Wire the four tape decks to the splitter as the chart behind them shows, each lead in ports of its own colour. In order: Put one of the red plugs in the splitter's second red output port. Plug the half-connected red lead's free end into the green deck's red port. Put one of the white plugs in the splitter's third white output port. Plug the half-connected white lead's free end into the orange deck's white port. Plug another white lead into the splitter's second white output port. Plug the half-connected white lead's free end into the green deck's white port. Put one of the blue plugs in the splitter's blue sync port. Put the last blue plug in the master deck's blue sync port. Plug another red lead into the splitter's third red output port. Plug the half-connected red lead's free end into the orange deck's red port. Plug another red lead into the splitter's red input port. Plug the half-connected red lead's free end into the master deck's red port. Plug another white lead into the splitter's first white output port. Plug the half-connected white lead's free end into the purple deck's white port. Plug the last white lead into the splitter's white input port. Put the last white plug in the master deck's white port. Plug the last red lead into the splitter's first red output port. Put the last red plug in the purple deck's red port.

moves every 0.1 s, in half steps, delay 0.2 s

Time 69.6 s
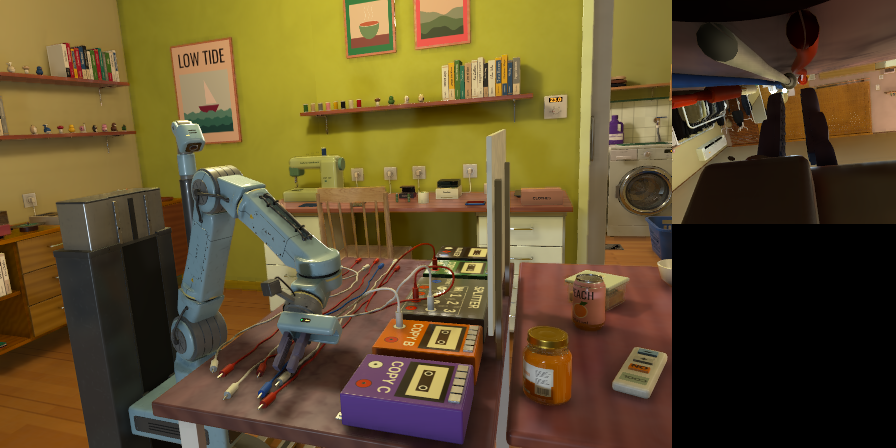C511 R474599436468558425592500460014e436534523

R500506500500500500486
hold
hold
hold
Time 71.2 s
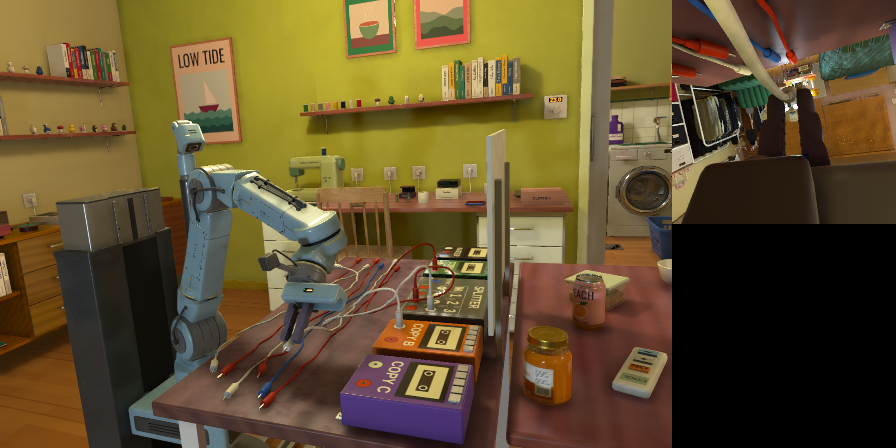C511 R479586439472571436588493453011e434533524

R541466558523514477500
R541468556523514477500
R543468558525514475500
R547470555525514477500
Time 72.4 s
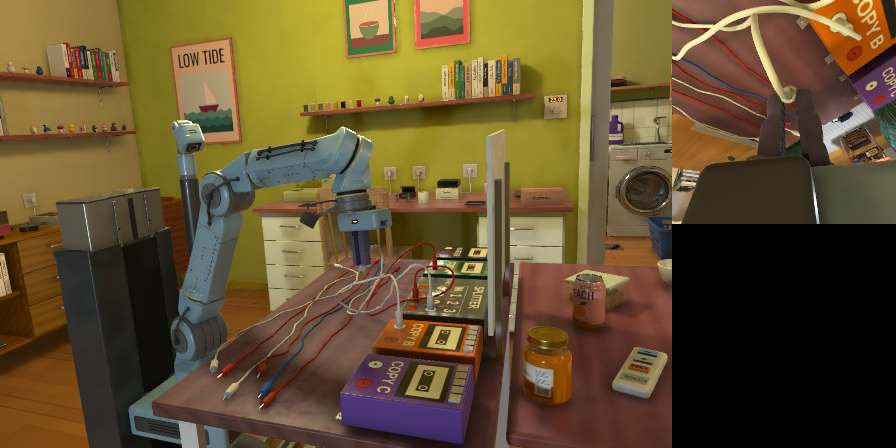C511 R512567473508599486561484422011e441536523

R576498526523514475500
R575498524523514475500
R577498524525514475500
R575504524525514475500
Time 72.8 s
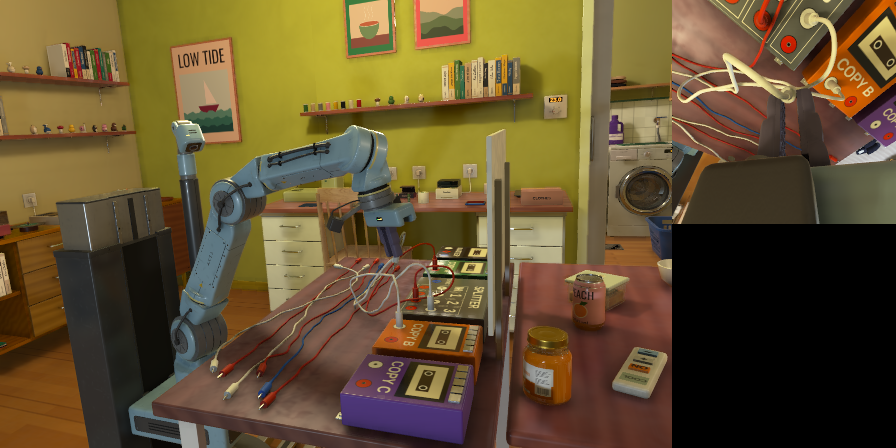C511 R528565479526596500549487414011e447539519

R561526521523514475500
R547550515521514477500
R524562507519514479500
R506566502515510483500
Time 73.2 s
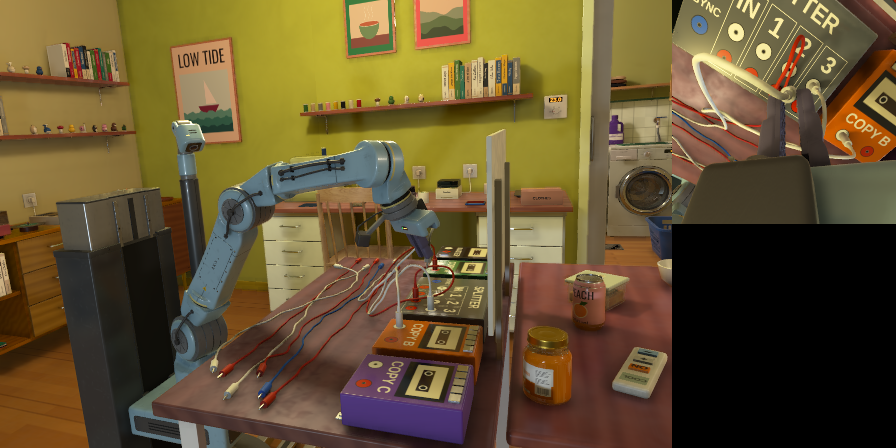C511 R543569484544589514539495408011e452543515

R496554498509506489500
R496538500
R498520500
hold
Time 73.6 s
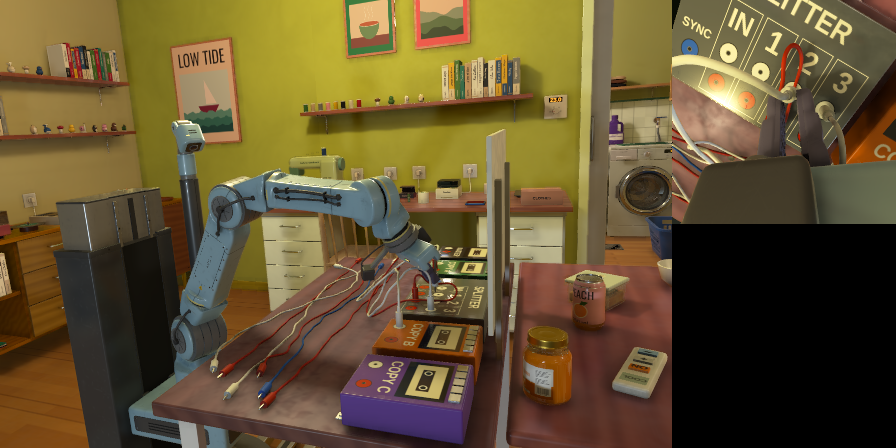C511 R545581484554582519532500405011e447541515

hold
hold
hold
hold
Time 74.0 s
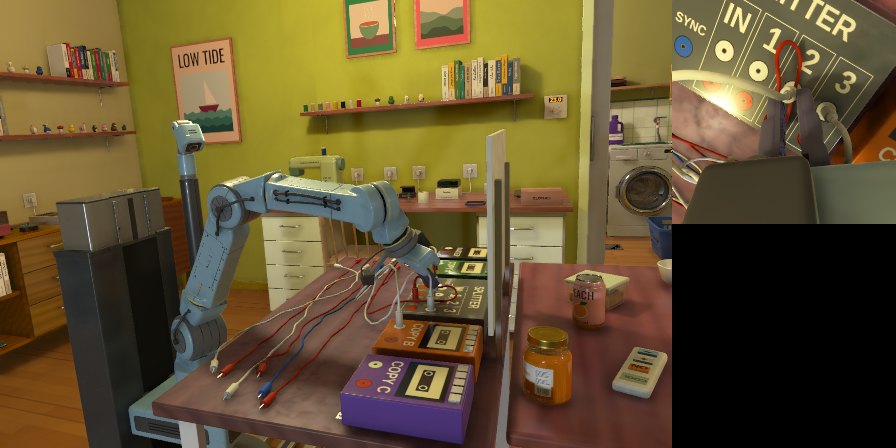C511 R545582484554582519533500405011e447541515

hold
hold
hold
hold
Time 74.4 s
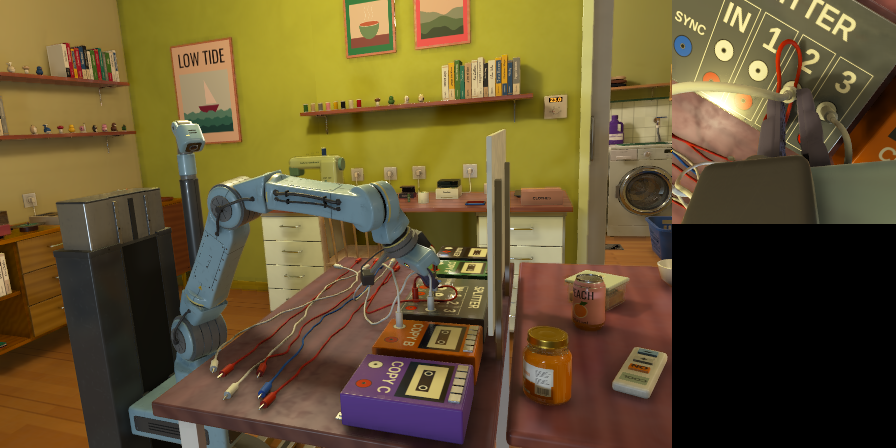C511 R545582484554582519533500405011e447541515

hold
hold
hold
hold
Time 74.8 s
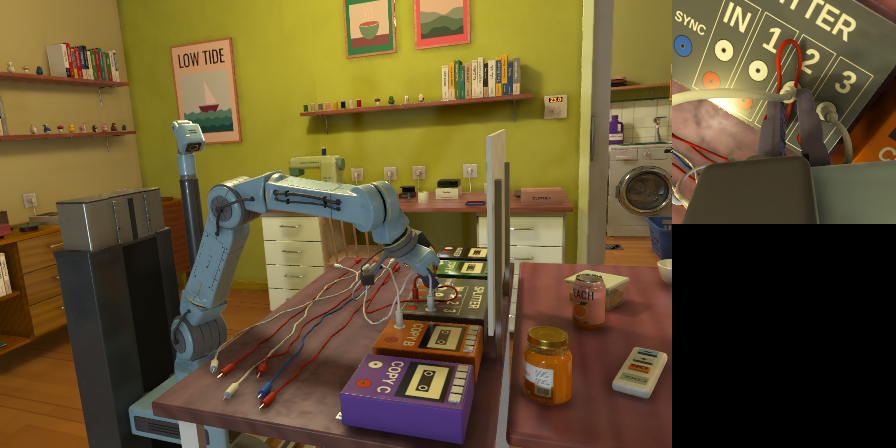C511 R545582484554582519533500405011e447541515

hold
hold
hold
hold
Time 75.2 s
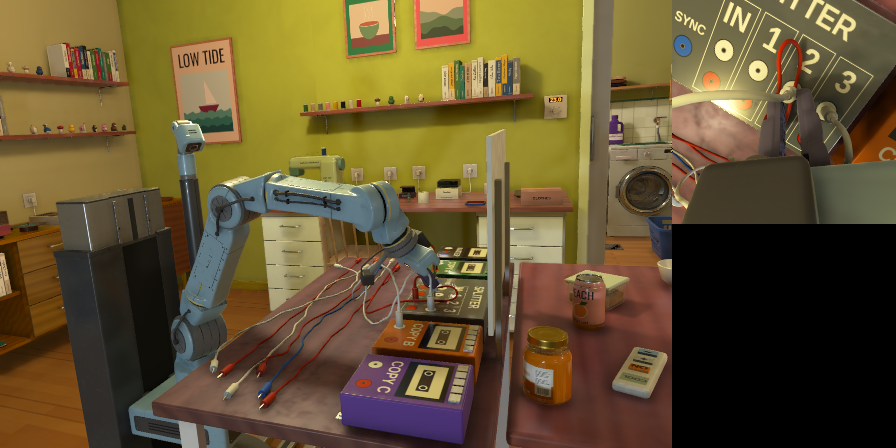C511 R545582484554582519533500405011e447541515

R500504500
R500510500
R496512494
R493510488
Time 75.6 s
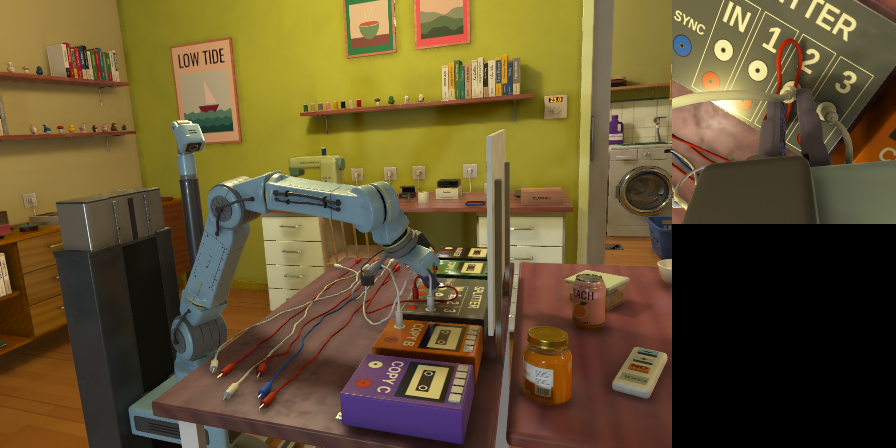C511 R545583484554582519533500405011e447541515

R496500492
R502496502
R504492508
R506494508
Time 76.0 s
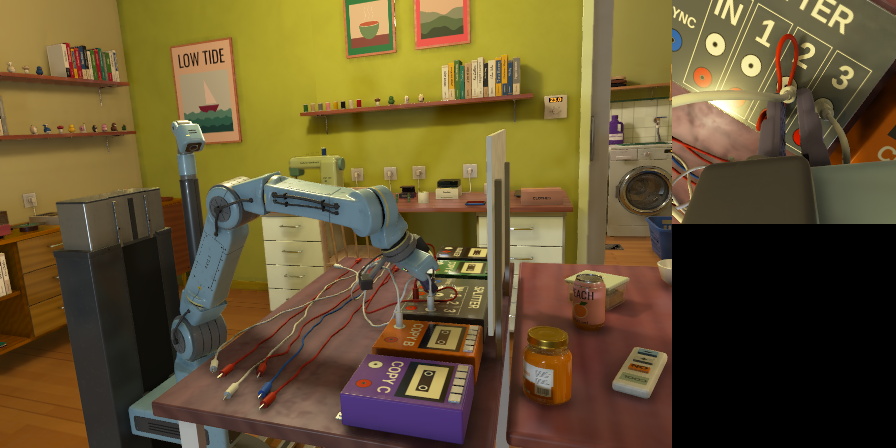C511 R544584483554582519533500405011e446541514

R504496506
hold
hold
hold
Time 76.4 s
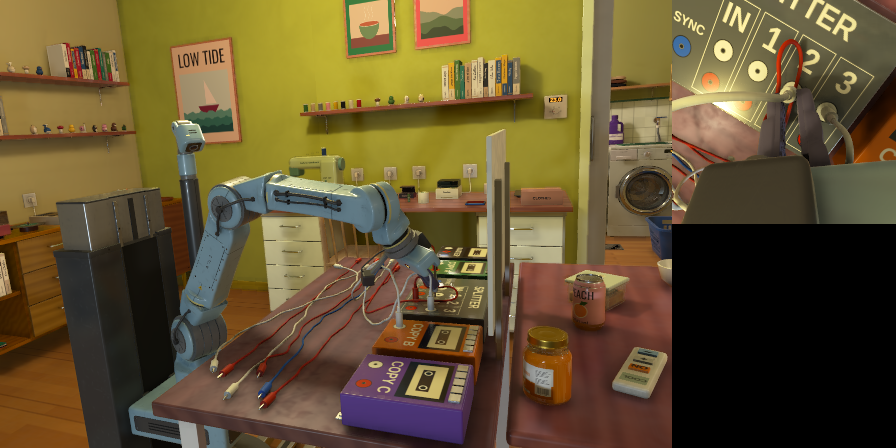C511 R545583485554582519533500405011e447541515

R500470498
R500438498
R500428502
R505442512
R512466529
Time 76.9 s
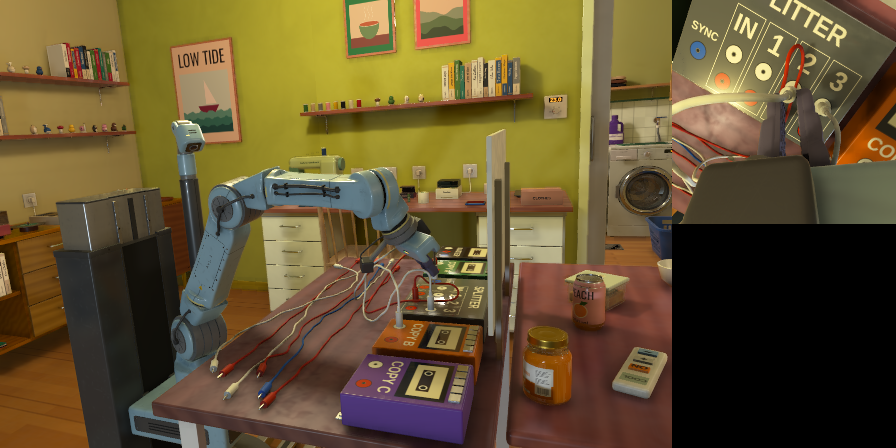C511 R545576484554582519533500405011e447541515

R516494541
R518530537
R513560523
R508572506
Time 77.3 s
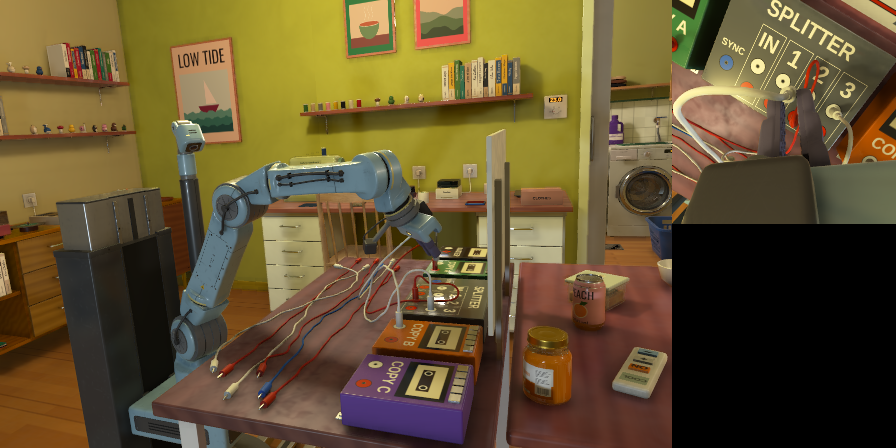C511 R548569491554582519533500405011e449541517

R502564492
R495544476
R488522465
R486508459
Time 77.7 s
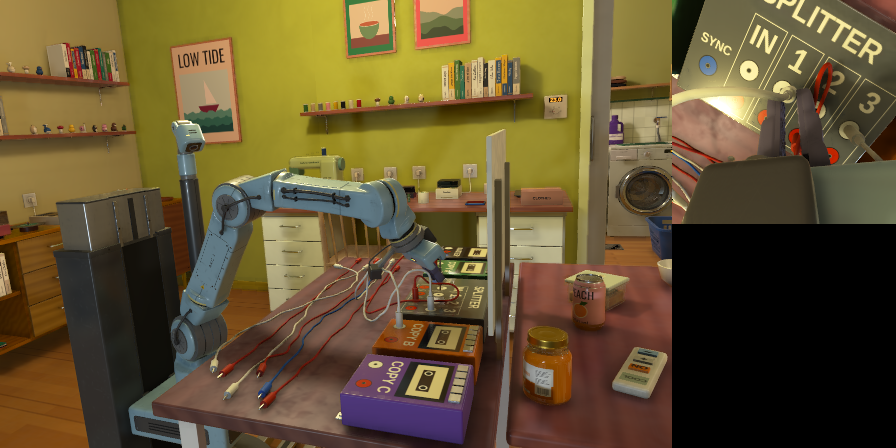C511 R549583491554582519533500406011e449541517

R488502461
R490502466
R491500476
R494494500
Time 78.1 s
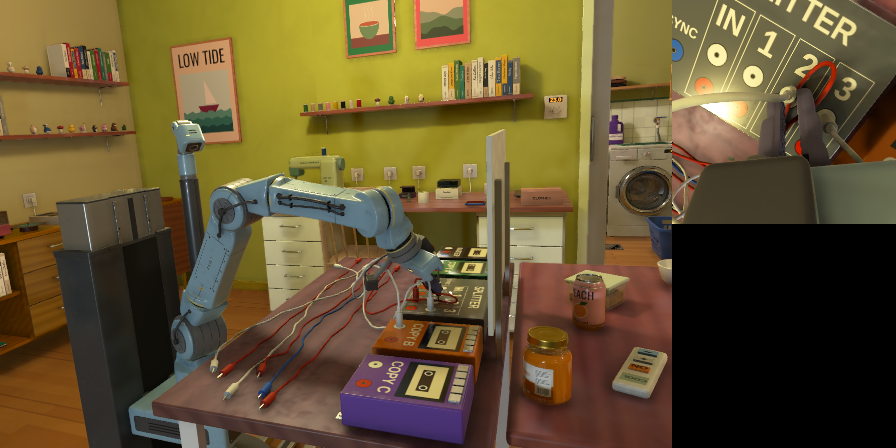C511 R546585483554582519533500405011e448542514

R495490520
R497492522
hold
R500500502
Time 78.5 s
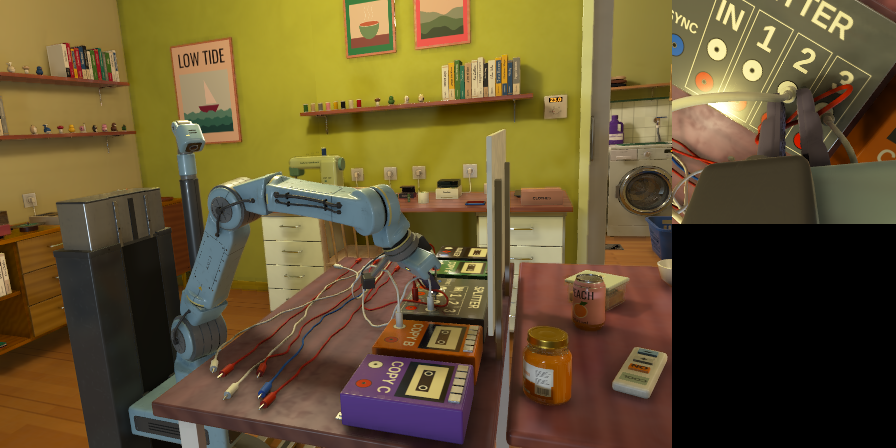C511 R545584484554582519533500405011e447541514

hold
hold
R500504502
R500508502
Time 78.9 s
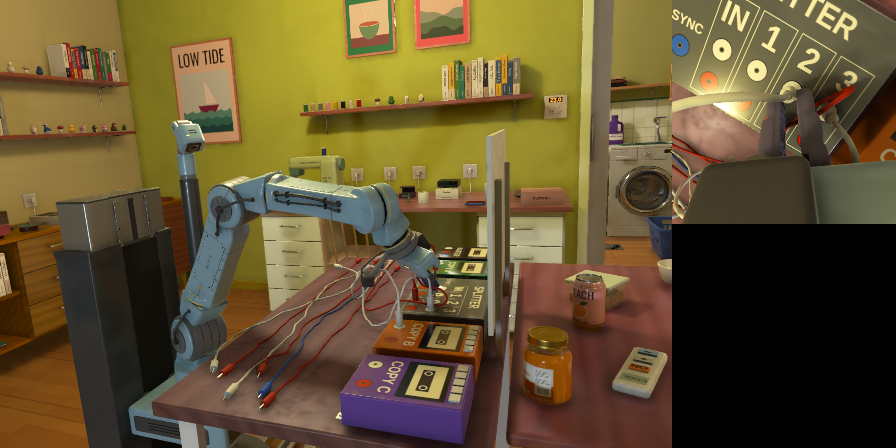C511 R545583484554582519533500405011e447541514

R500510502
R500514500
R500524500
R500534502500500502500
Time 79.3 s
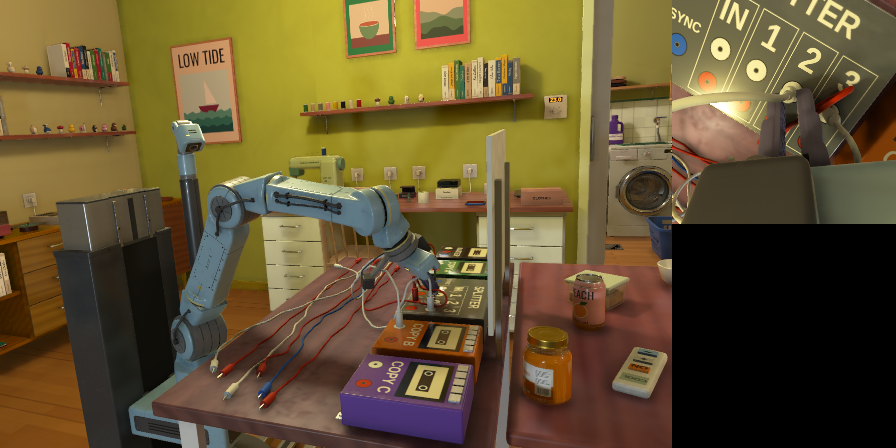C511 R545585485554582519533500405011e447541514

R502540502500500504500
R502540502500500506500
R502536502
R502532502
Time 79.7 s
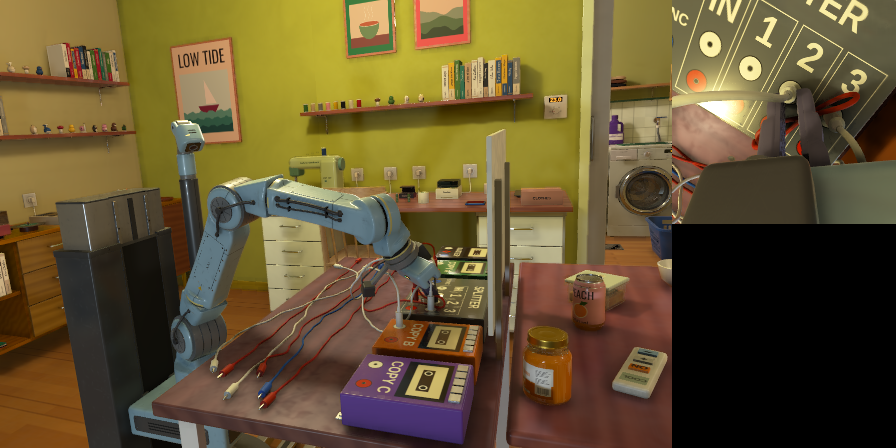C511 R545588484553582519533501406011e447541514

R502518502500502504500
R502504502500502500500
R502500502
hold
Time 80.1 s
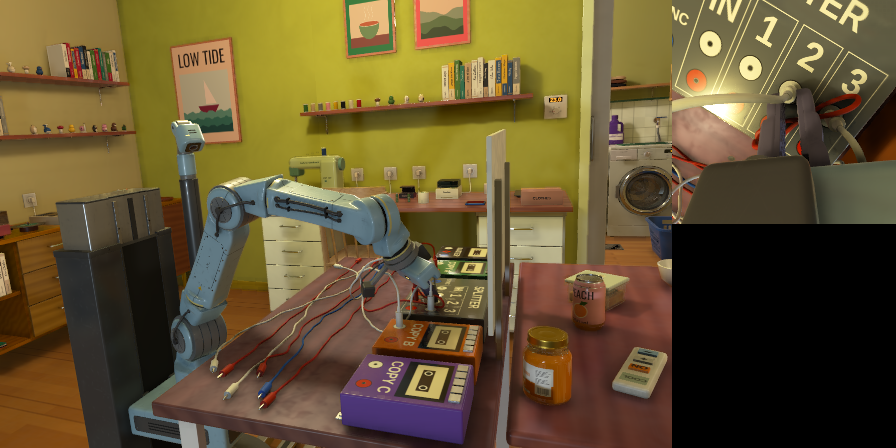C511 R545588484554582520533501406011e447541514

hold
R502500502498500498510
R502500502498500498509
hold
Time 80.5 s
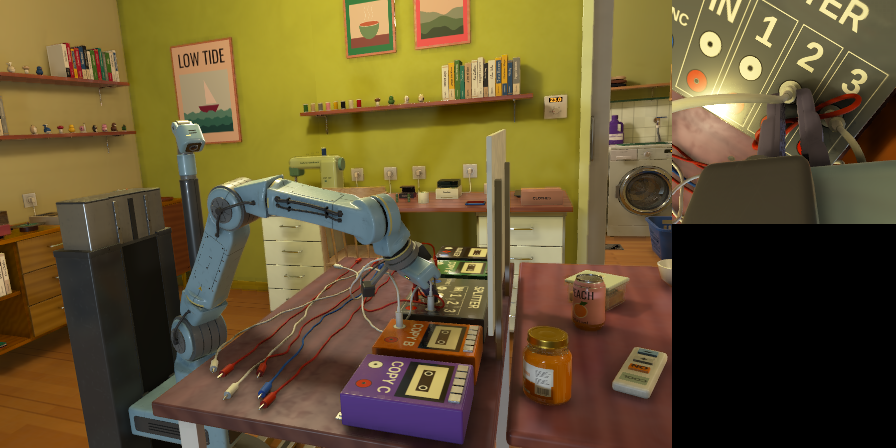C511 R545588484553582520533501406011e447542514

hold
R500498502
R496496502
R492484500500502498505
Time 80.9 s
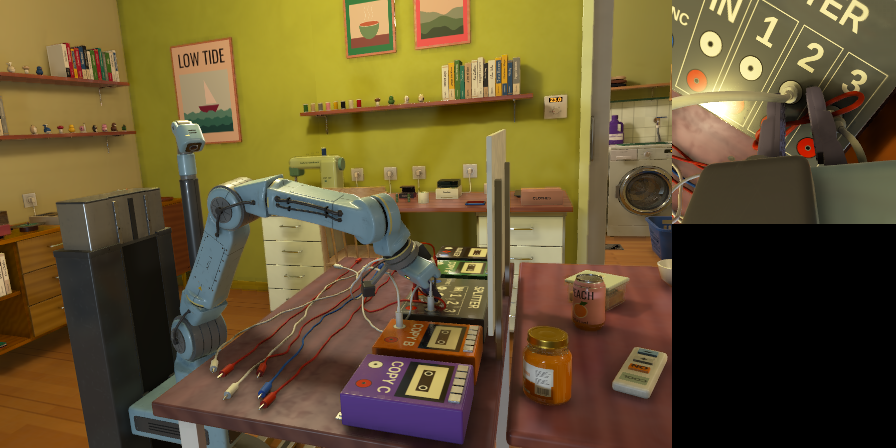C511 R545588485553582519533501406018e447541514

R486470499
R476450495502504502500
R467428490506510506500
R462420492511516511500
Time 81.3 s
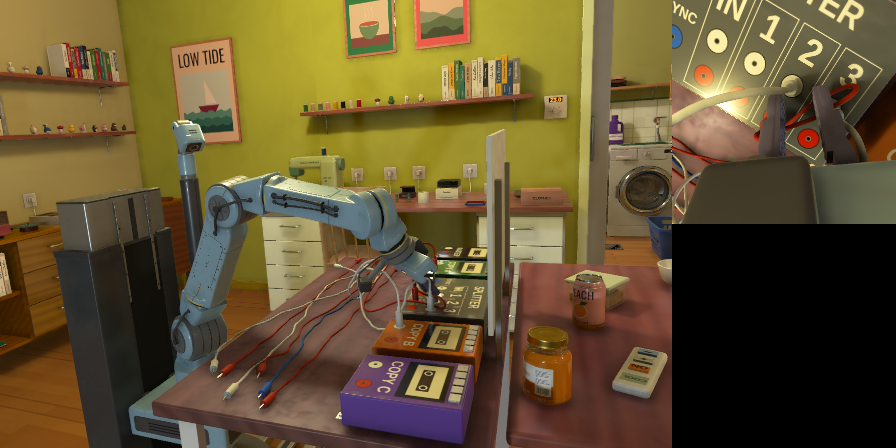C511 R543584484554582519533501406024e446540514

R462430498517522517500
R459442510519524519500
R451452523519524521500
R448460535521526521500
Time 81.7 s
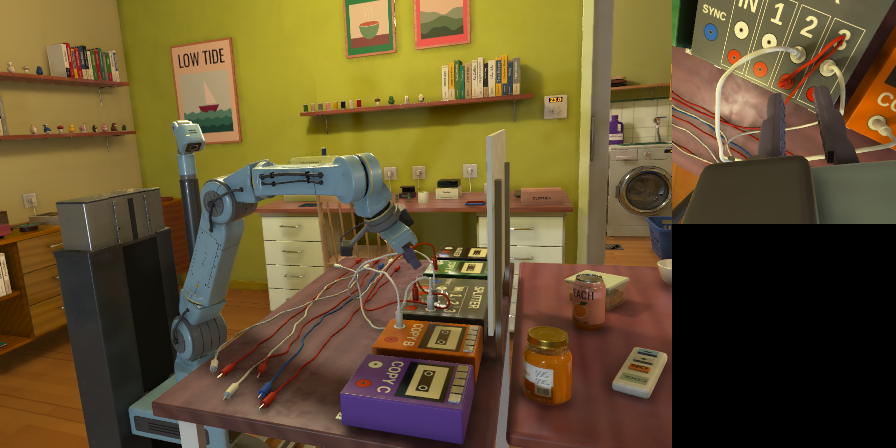C511 R535569483548585521519513403024e443539516

R448470541521526521500
R453478551521524521500
R463482562521524521500
R478488569519526521500
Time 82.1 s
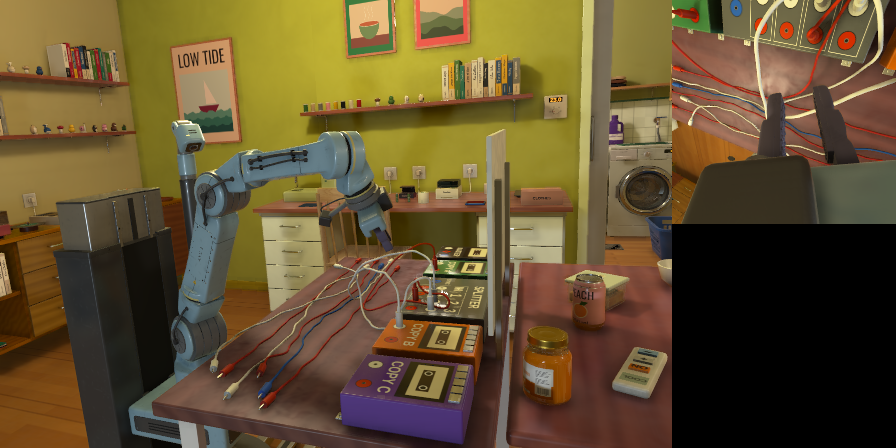C511 R523561491540588525497529404024e439535521

R492492573519526521500
R502496576521524521500
R512500575521524521500
R518502573519526519500
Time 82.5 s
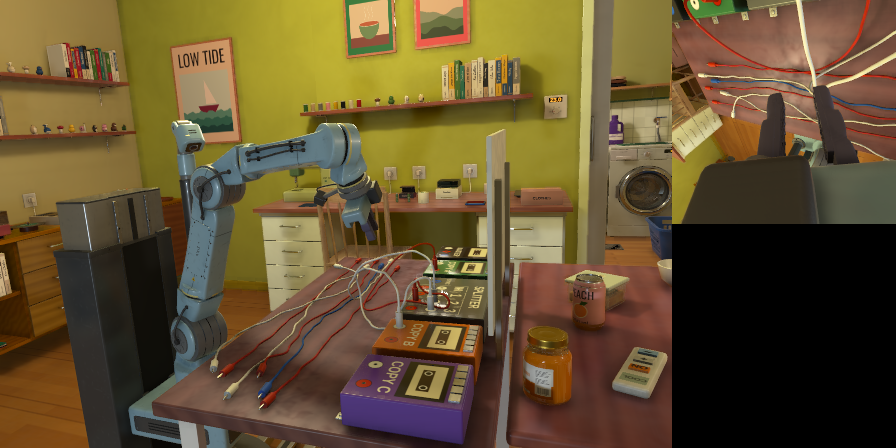C511 R520558506532589532474541413024e435532528

R522504573519526519500
R524504571521524521500
R526506571521524521500
R526508569519526519500
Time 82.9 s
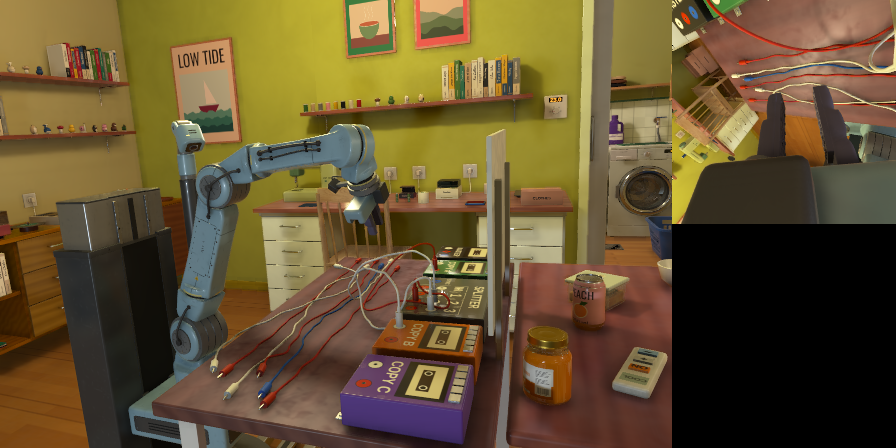C511 R524559522526588540452548427024e437532532

R524508569519526519500
R524510571521526519500
R522512571521526519500
R518514571521526521500
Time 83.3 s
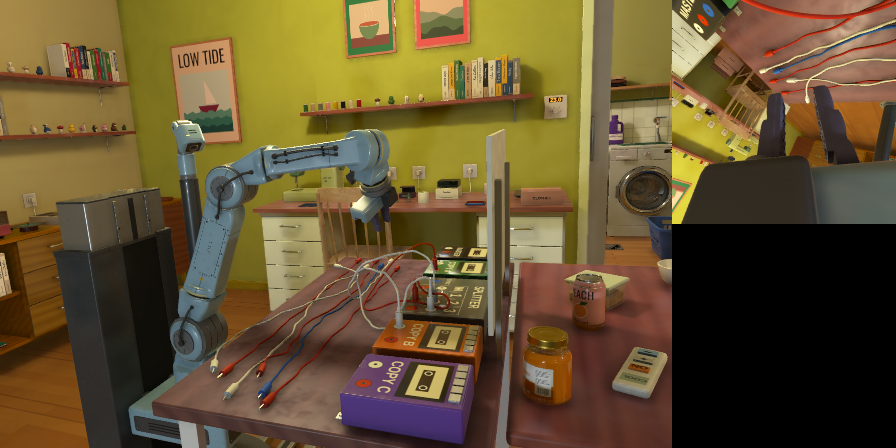C511 R529560537522585548432549445024e441533534

R516518569519524521500
R514520569519524519500
R512522569521526519500
R508522568521526519500
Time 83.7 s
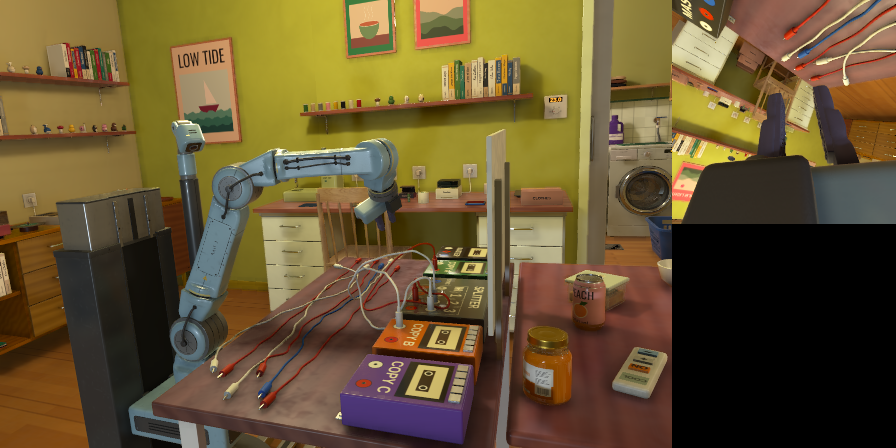C511 R533564553520580557417544467024e444534538

R506526568519526519500
R502528568519526519500
R500530568521526519500
R498530564521526519500
